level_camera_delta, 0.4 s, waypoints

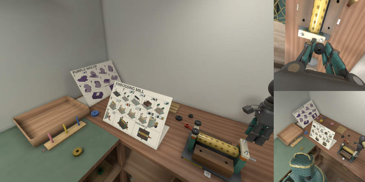R 502 409 354, -1 100 0, 56 0 83, 30. Base. Camera 598, 0 47 88, 100 0 0

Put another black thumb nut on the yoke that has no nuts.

R502502500500502500490 B500500500
